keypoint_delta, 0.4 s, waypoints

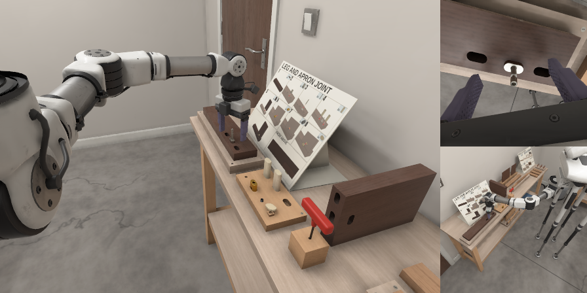R 34 415 780, 0 100 0, 70 0 -71, 87. Base. Camera 507, -1 52 86, 100 2 0

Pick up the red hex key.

R500494500494500506506500494
